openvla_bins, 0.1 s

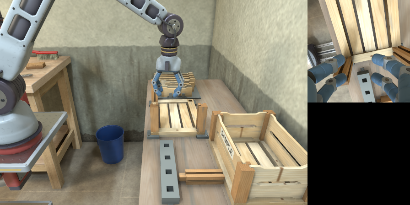R 56 -44 847, 0 88 47, 98 9 -18, 44, tips 19 -30 146, 18 30 147, -18 30 146, -18 -30 146. Base. Camera 522, -1 -89 -46

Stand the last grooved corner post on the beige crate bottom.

132 138 113 129 148 138 90 128 128 128 128 128 128 128 128 128 128 128 128 128 128 128
